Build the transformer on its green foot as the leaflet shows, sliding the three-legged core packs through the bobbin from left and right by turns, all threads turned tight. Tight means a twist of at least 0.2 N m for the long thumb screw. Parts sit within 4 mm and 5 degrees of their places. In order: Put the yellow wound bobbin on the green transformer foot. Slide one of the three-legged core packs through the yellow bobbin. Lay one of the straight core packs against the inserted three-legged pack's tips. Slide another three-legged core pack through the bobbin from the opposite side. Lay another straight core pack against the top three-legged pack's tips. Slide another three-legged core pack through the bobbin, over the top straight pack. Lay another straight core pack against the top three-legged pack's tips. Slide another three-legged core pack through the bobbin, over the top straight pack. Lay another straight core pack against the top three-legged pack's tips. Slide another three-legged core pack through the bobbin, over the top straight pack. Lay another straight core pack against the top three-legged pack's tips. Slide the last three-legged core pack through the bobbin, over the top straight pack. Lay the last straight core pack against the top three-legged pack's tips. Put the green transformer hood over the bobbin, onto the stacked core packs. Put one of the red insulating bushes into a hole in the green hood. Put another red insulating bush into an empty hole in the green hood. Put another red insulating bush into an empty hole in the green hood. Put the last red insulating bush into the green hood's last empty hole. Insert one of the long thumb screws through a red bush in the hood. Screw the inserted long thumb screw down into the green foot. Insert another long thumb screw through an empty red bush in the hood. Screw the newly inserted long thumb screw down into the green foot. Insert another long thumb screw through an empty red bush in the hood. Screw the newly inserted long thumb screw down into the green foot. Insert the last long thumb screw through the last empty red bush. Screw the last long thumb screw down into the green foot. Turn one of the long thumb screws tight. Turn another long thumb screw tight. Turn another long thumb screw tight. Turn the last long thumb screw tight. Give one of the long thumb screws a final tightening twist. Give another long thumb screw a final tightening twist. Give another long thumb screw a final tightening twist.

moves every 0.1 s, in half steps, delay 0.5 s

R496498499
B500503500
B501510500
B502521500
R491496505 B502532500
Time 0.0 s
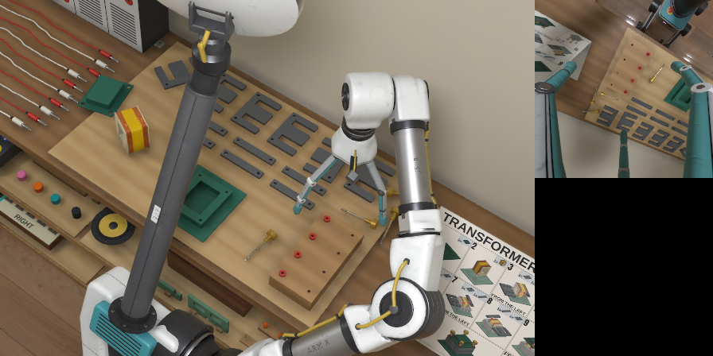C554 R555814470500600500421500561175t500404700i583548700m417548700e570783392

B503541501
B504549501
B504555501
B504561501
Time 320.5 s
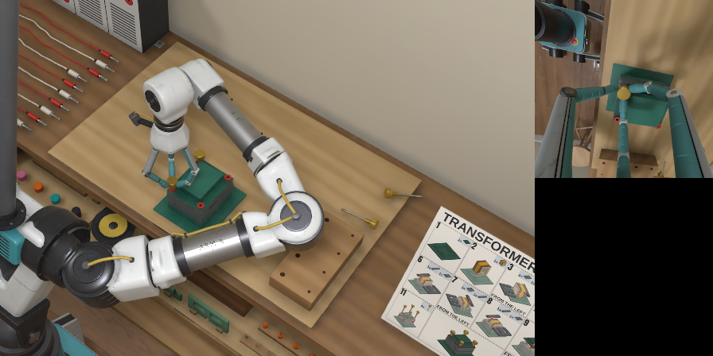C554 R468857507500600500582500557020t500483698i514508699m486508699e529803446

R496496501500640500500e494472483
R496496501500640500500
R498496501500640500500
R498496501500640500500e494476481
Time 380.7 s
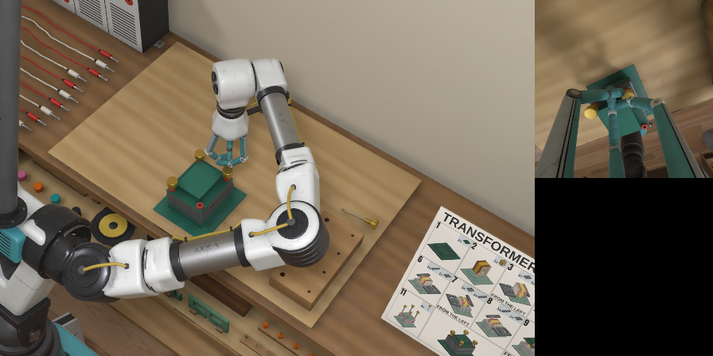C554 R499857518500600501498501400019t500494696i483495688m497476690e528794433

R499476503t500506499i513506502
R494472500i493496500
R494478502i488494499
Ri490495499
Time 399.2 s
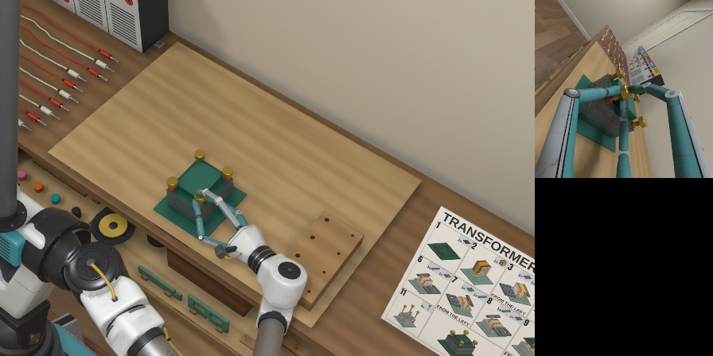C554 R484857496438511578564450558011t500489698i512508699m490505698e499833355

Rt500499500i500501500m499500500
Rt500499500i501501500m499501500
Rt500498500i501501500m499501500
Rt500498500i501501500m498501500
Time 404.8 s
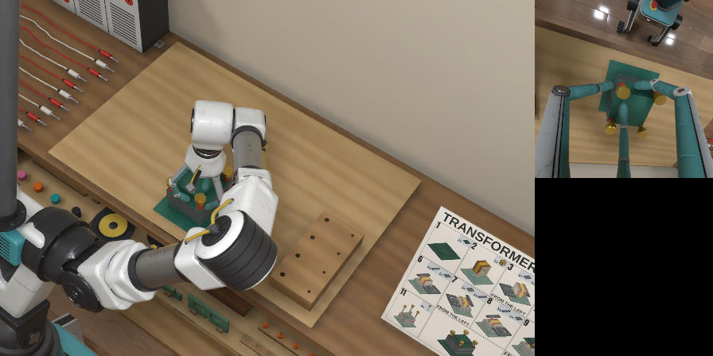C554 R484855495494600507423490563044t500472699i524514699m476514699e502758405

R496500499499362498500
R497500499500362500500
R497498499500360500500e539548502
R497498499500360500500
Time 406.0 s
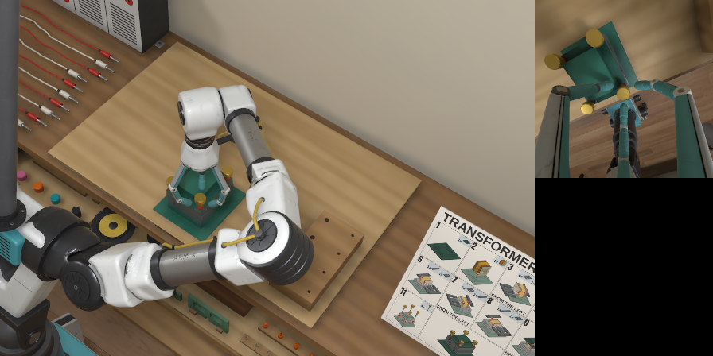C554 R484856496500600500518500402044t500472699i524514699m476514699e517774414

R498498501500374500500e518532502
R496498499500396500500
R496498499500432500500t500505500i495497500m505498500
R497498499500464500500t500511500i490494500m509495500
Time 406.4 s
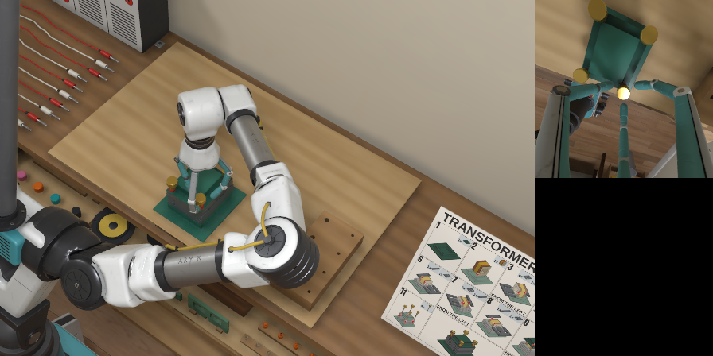C554 R484856495500600500585500448044t500472699i524514699m476514699e521779415

Rt500511500i490494500m509495500
Rt500501500i498499500m501499500
Rt500505498i493496497m507496498
Rt500510497i487492495m512493496
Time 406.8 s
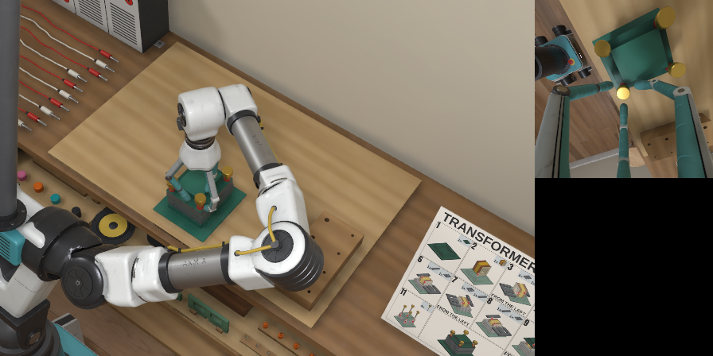C554 R484856496500600500599500510041t500473699i523514699m477514699e523782416

Rt500508498i491494497m509495497
Rt500508498i490494497
Rt500509497i489493496m509494497
Rt500511497i486492495m511493496
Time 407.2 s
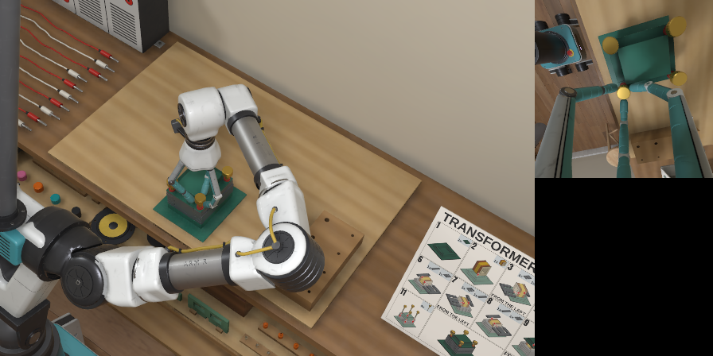C554 R484856495500600500599500516024t500481699i515509699m484509699e523783416

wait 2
R497498499500528500500
R497498499500572500500
R496498499500612500500e491486492
R496498501499630498500
R498498501499636498500e490482495
R498498501499636498500m511492496
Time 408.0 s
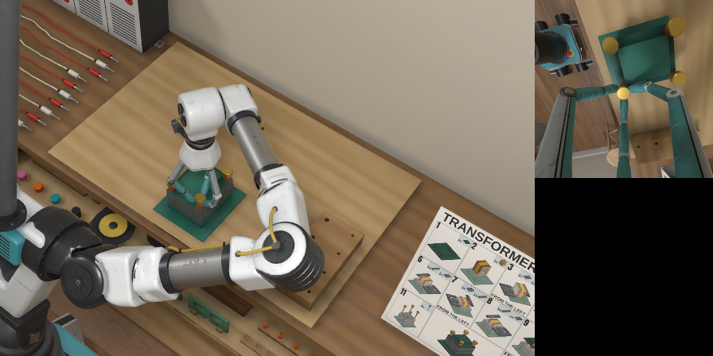C554 R484856495500600500599500515020t500483699i514508699m487508698e523783416

R498498501502638499500i487492495
R498498501502638499500
R498498501502638499500t500512496i486491494m514491494e482476489
R498498501500636500500t500513496i483489494m516490494
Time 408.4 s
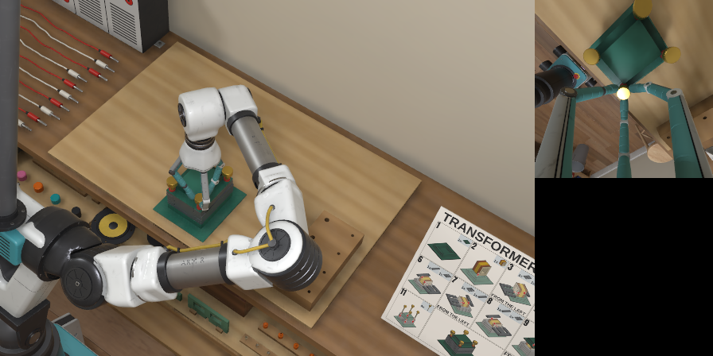C554 R484856495500600500589500454020t500483699i514508699m487508698e520778415

R498498501500636500500t500515495i482488492m518489492
R498498501500638500500e477470493
R498498501499638498500i482488492
R498498501499638498500
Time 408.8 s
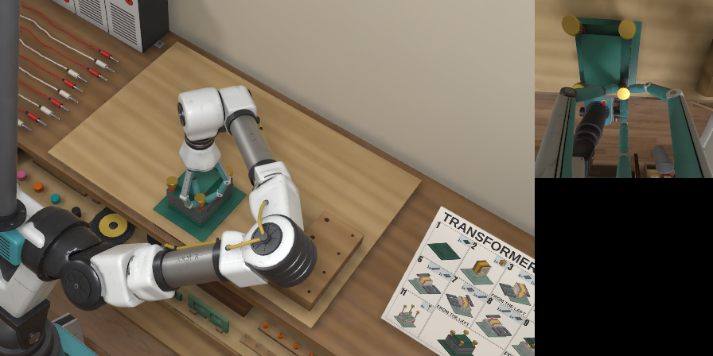C554 R484856495500600500526500404020t500483699i513508699m486508698e517773414

R498498501499636498500e470462493
R498498501502636499500
R500498500502636499500e475474494
R499498498500638500500e484484497
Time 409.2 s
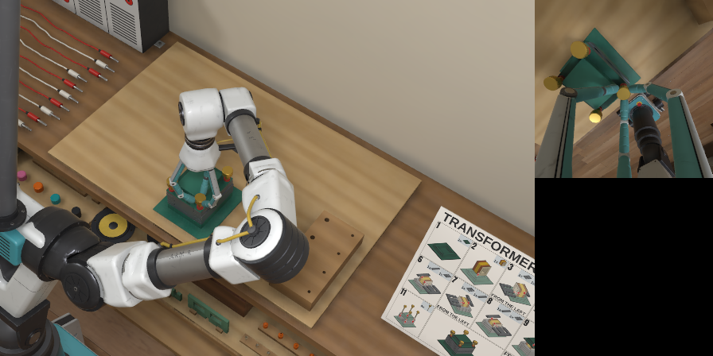C554 R484856495500600500447500415019t500484698i513508699m487509698e512767413

R500498500500638500500e497498499
R500498500500636500500t500513496m516488493e489488499
R497498499500580500500t500506498i491494497m508494497
R497498499499490498500t500499500i499500500m499500500
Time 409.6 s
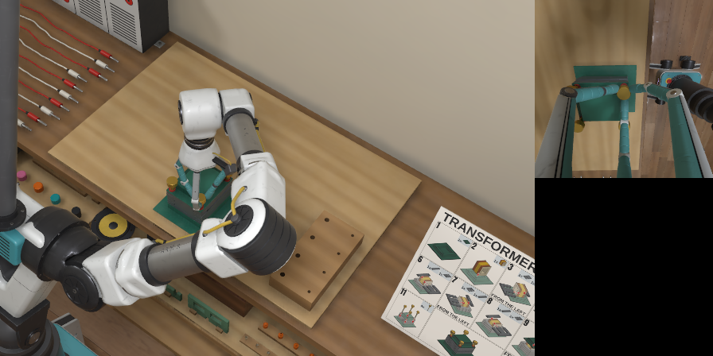C554 R484856495500600500402500480019t500484698i514508699m487509698e506760412

R497498499499412498500t500499500i501500500e537540498
R500498500500372500500t500499500i502500500m499501500
R498498501500362500500t500498500i502500500m499501500
R497496499500360500500t500497500i502501500m498502500
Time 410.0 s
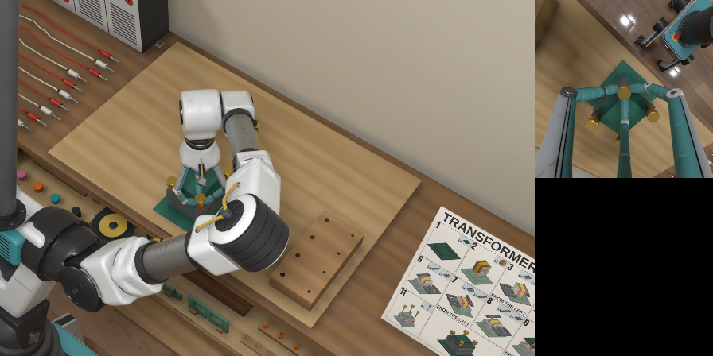C554 R484856496500600500418500557019t500484698i514509699m487509698e504758412

R496496499499360498500t500495501i505503500m495503501e537546504
R496498499500360500500t500495501
R497498499500360500500m496501501
R497498499500360500500t500498500m498500500e527542506
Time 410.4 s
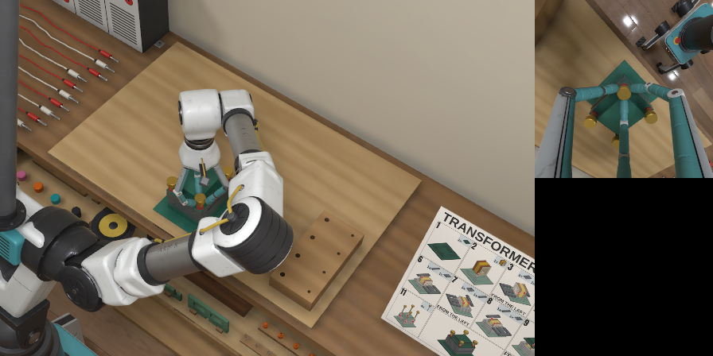C554 R484856496500600500401500514024t500482698i516510699m484510698e510764412

R496498499499360498500i501500500
R496498499499360498500e525540506
R496498501500358500500
R497498499500358500500
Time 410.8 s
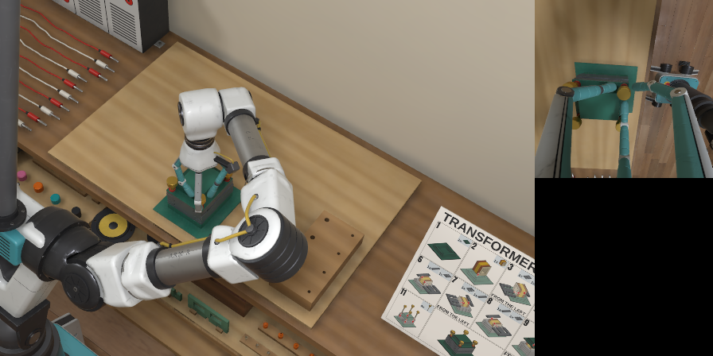C554 R484856496500600500423500436035t500476699i521513699m480513699e516771413

R498498501500360500500e520534502
R496498499500360500500
R496498501500360500500e519534506
R496498499500360500500
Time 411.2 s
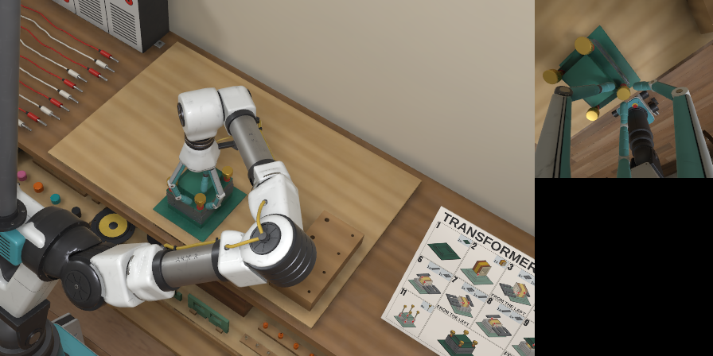C554 R484856495501600500496500400037t500475699i522513699m478513699e519777414

R497498499500360500500
R497498499499360498500e516532503
R498498501499358498500
R496498501500358500500
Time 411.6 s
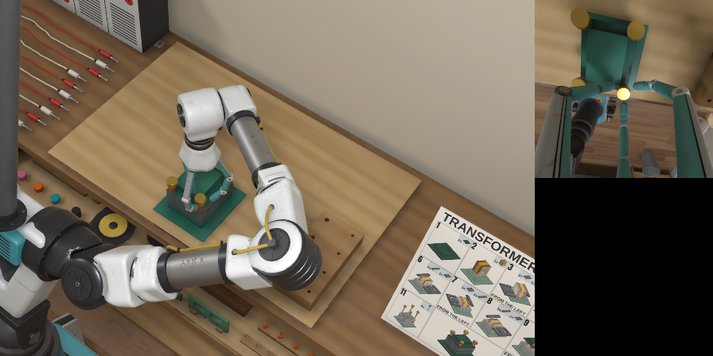C554 R484856495500600500572500431037t500475699i522513699m478513699e522782416

R496496499498360501500t500505500i495497500m505497500e512526504
R496496499500360500500t500510500i490494500m509494500
R498498501500360500500t500503500i495497499m504497499
R498498501500360500500t500509497i489493496m511493496e511528502
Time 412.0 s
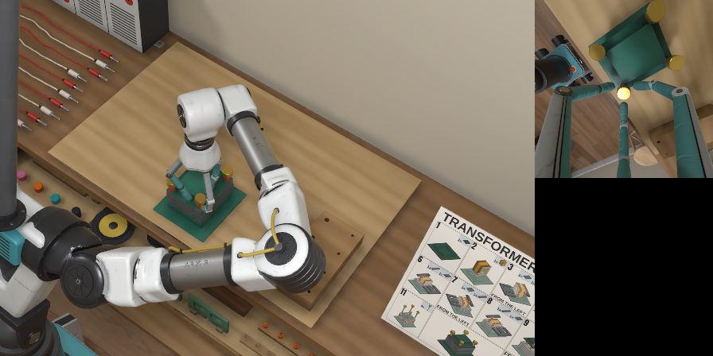C554 R484856495500600500600500508037t500475699i522513699m478513699e525786417

R497498499499388498500t500504499i496497499m505498499
R497498499499434498500t500509498i488492497m512494497
Rt500514496i481488493m520491493
Rt500515495i479487491m521490492
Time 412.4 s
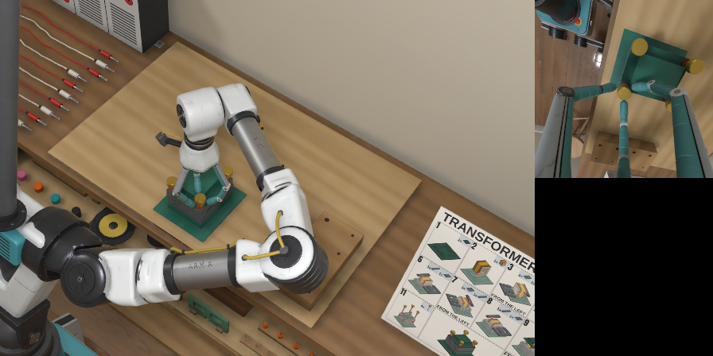C554 R484856495500600500560500580023t500482699i515509700m484509699e526789418

hold
hold
R498498501500530500500
R498498501500578500500
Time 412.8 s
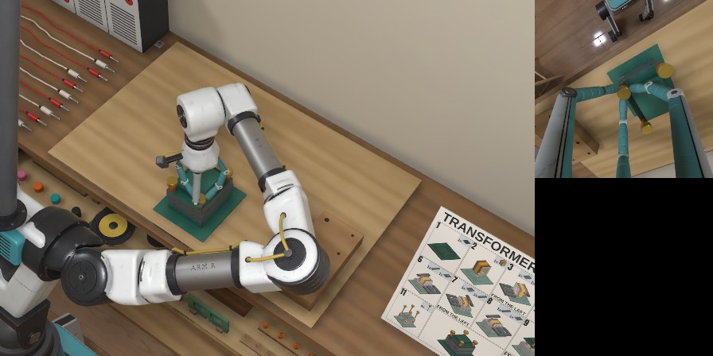C554 R484856495500600500505500600020t500484699i514509699m485507699e527792419

R496498501500622500500e495488491
R496498499500642500500
R496498499500648500500e494488489
R497498499502650499500
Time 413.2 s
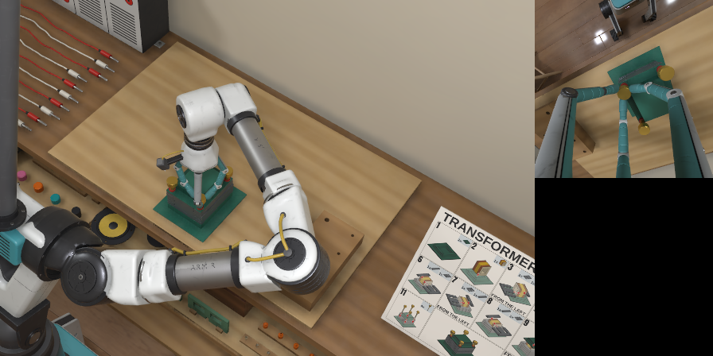C554 R484856495500600500508500600019t500484698i514509699m486507699e527791419

R498498501502650499500i478489491e492486488
R498498501502650499500
R498498501500650500500e490482491
R498498501500650500500
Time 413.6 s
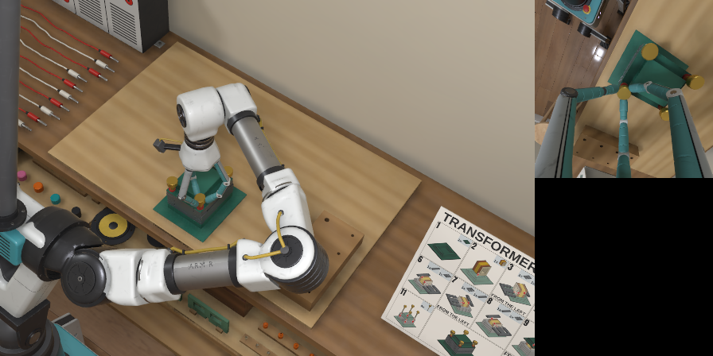C554 R484856495500600500575500566019t500484698i515508699m486507699e525788418

R498498501500650500500e490482489
R498498501502650499500
R498498501502648499500e488482489
R497498499500648500500
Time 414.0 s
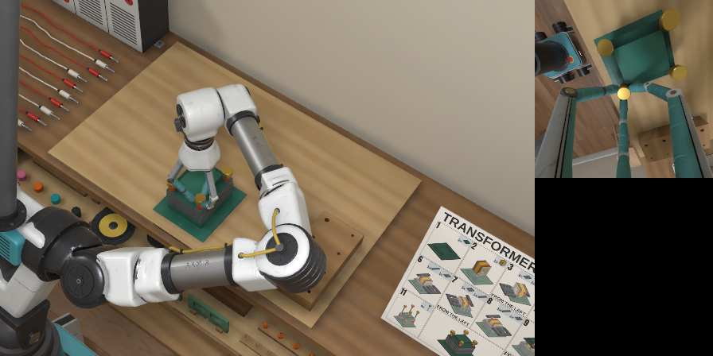C554 R484856495500600500598500482019t500484698i514508699m486507699e523784416

R497498499500650500500i478490491m521490491
R497498499500650500500e482474491
R497498499500650500500
R497498499500650500500
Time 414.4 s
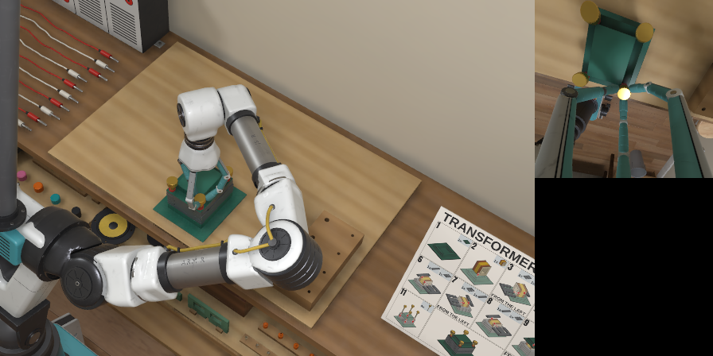C554 R484856495500600500548500412019t500484698i514508699m486507699e521779415

R497498499500650500500e476468491
R497498499499650498500
R497498499499650498500e473466494
R497498499500650500500
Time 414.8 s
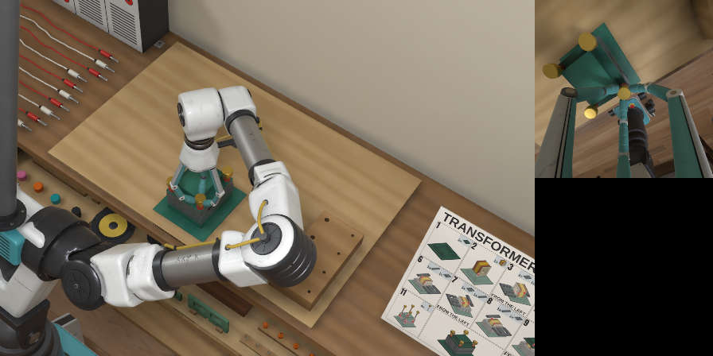C554 R484856496500600500461500408019t500484698i514509699m486507699e517774414

R497498499500648500500
R497498499500648500500t500513496i479490492m520491492e461456496
R496498499499588498500t500506499i490495497m510496497
R497498499500492500500t500499500i501500500m501500500
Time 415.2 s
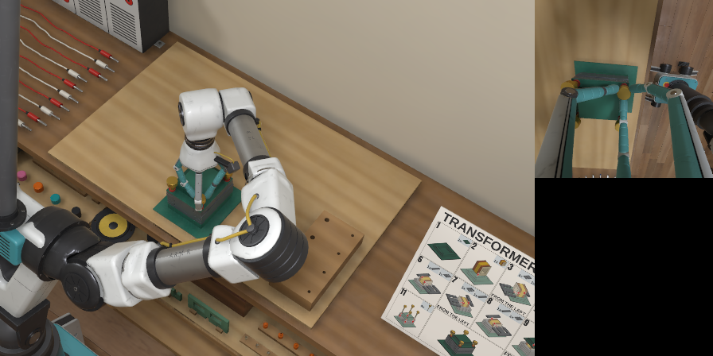C554 R484856496500600500404500473019t500484698i514509699m486507699e512767413

R497498499500408500500m499500500
R497498499500364500500t500499500i502501500m499501500e548554499
R498498501500352500500t500498500i502501500m500502500
R496498501500350500500t500497500i503501500m499502500
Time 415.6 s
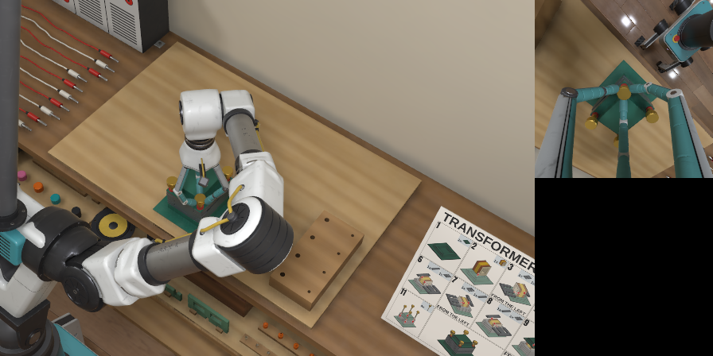C554 R484856495500600500414500551020t500484699i514509699m486507699e506759412

R496498501500350500500t500494500i505503500m495504500e537550504
R497498499500350500500i505502500
R497498499500352500500
R498498501500352500500t500498500e528542503
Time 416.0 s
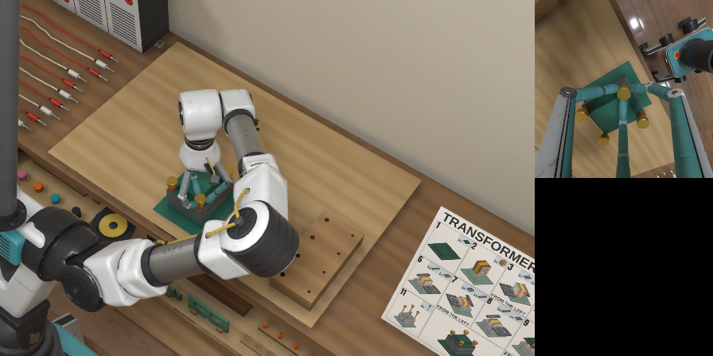C554 R484856495500600500401500489025t500482699i516510699m483508699e511766413

R496496499500350500500
R496498501500350500500
R498498501500350500500e522538503
R498498501500350500500t500500501
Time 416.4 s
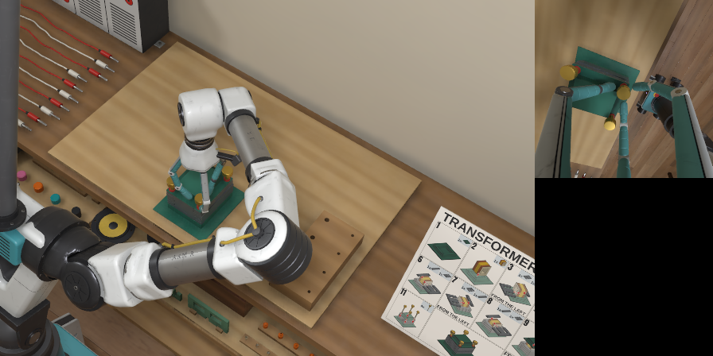C554 R484856495500600500447500415036t500476699i521513699m478512699e517773414

R498498501500350500500
R497498499500352500500e518536504
R496496499500352500500
R497498499500350500500
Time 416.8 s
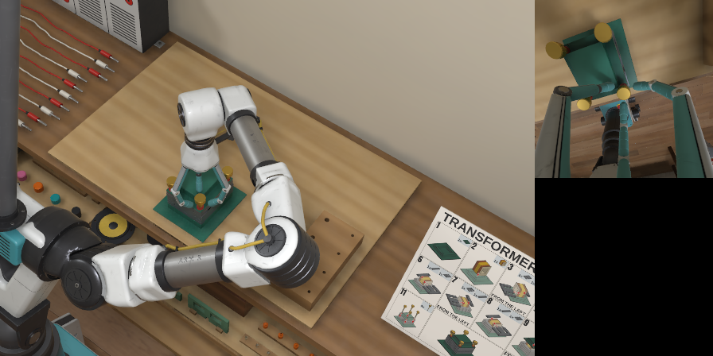C554 R484856495500600500533500406038t500474699i522513699m478512699e520778415

R498498501500350500500e516532503
R496498499500350500500t500502500
R496498499500350500500t500507500i495497500m505497500
R498498501500350500500i491495500m509495500e512530504
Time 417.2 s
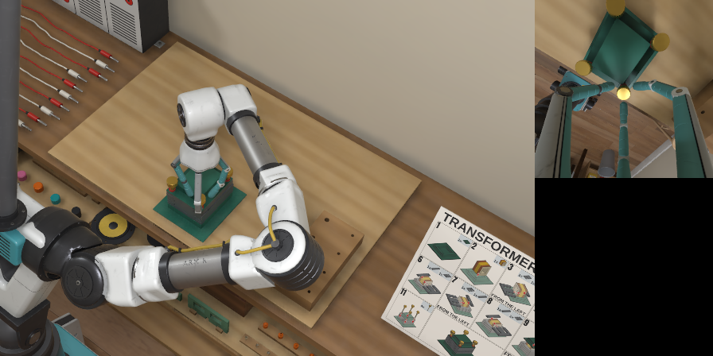C554 R484856495500600500594500466038t500474700i522513699m478512699e523784416

R498498501500350500500t500506500i496498500m504498500
R498498501500352500500t500505500i496497500m504498500
R497498499500382500500t500505498i496497498m505498498e508524504
R496496499499430498500t500510496i487492495m513493495
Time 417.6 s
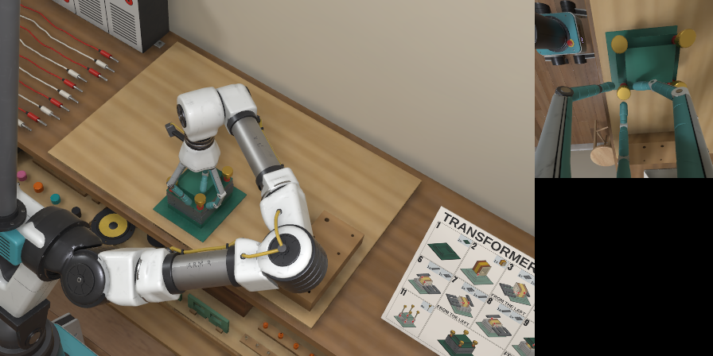C554 R484856495500600500585500553034t500477700i521512699m479512699e525788417

Rt500516494i481488492m519489492
Rt500516494i480487492m520489492
Rt500510497i487491495m513493496
hold
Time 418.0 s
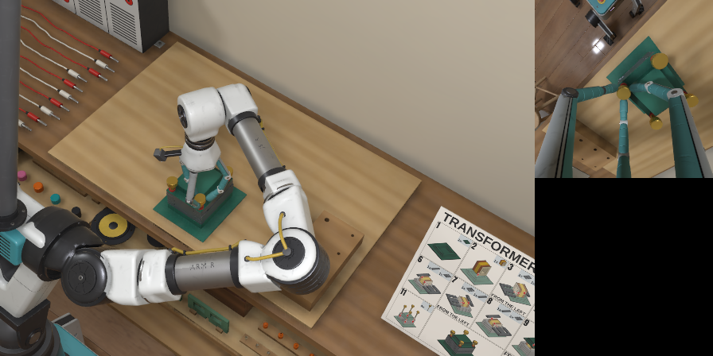C554 R484856496500600500516500599022t500483700i515509700m485508699e527791418

R498496501500500500500i488490495
R498496501500510500500m514493495
R497496499500554500500
R497496499500602500500e496492489
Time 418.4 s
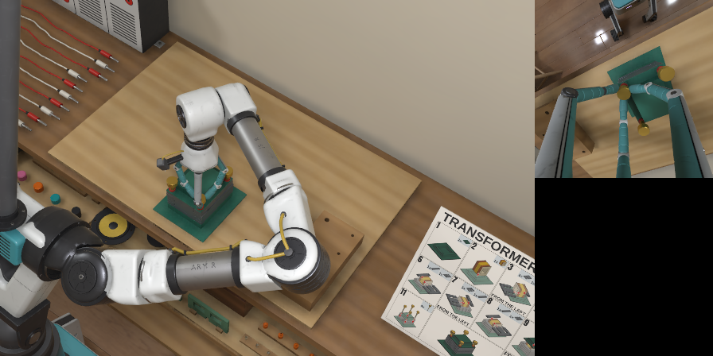C554 R484856496501600500503500600020t500484699i513509699m486508699e527792419

R496496499500634500500
R496498499500646500500
R496496499502648499500e492486488
R496496499502650499500
R496498501502650499500t500512496i484491494m514490494
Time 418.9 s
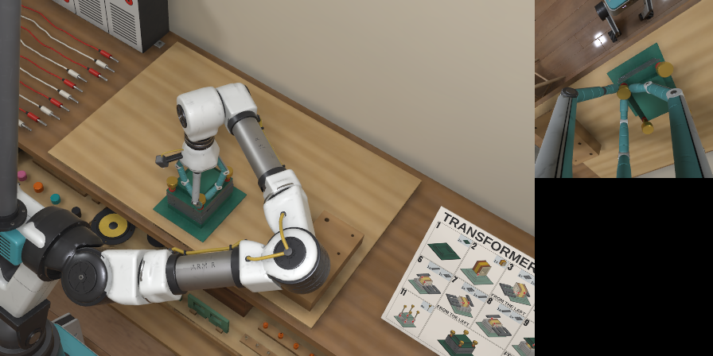C554 R484856496500600500530500596020t500483699i515508699m487508699e527791419

R496496501500650500500t500513496i482490493e490482491
R496496501500650500500t500514495m516489493
R498496501500650500500t500512496i484490494m514491494e490484491
R498496501502650499500t500510497i486491495m512492495
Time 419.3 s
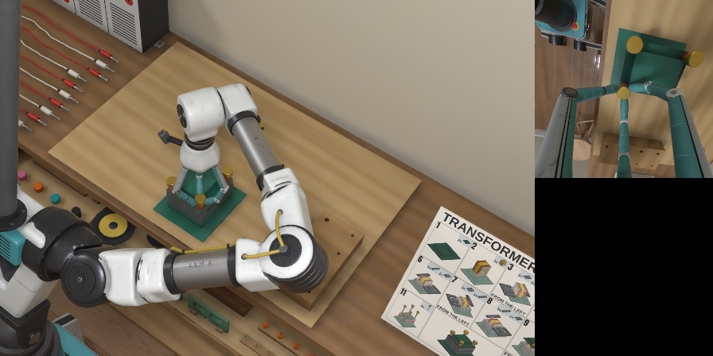C554 R484856495500600500592500538020t500484699i515508699m487508699e525787417

R498496501502650499500t500512496i484490494m514490494
R498496501502650499500t500514496i482489493m516489493e486480490
R498498501500650500500t500515495i481488492m519488492
R498498501500650500500
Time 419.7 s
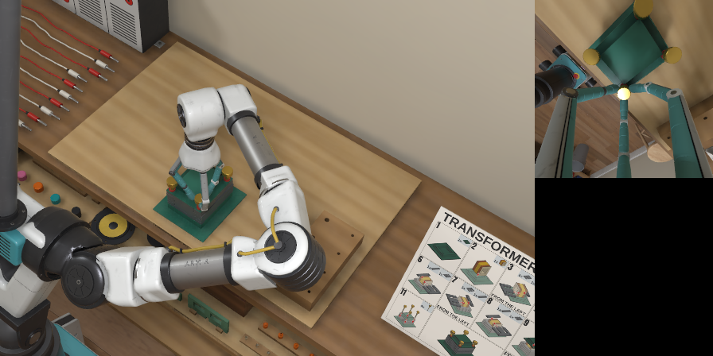C554 R484856495500600500588500452019t500484699i514508699m487508699e523783416

R498496501500650500500e482474491
R498496501500648500500
R498496501500648500500
R497496499499650498500t500512496i484489493m515489493e476468491
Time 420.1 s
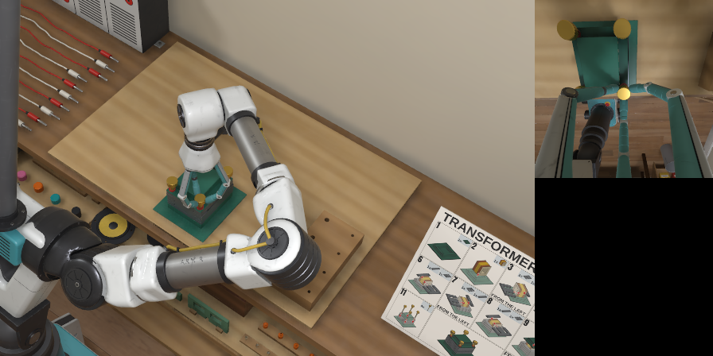C554 R484857495500600500517500401019t500484699i514509699m486508699e520778415

R497496499499650498500t500513496i481488492m517488492
R497496499499650498500t500512496i483489493m515489493
R497496499502650499500t500514496i481488492m517488493e468462492
R497496499502650499500t500512496i483489493m515490494
